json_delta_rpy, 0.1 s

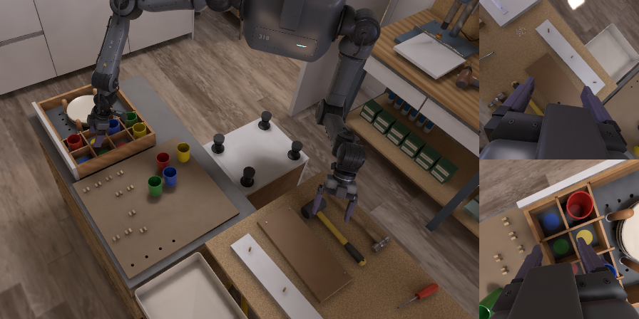R 328 -666 138, 21 -27 -94, -79 -62 0, 72. L 559 280 355, 50 0 -87, 0 -100 1, 94. Camera 1307 22 1443, -63 -5 -78, -22 97 11

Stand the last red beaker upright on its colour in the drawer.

{"right": {"position": {"x": -1.6, "y": 23.0, "z": 0.0}, "rotation": {"roll": 0.0, "pitch": -0.2, "yaw": 2.2}, "grip": 0.77}}
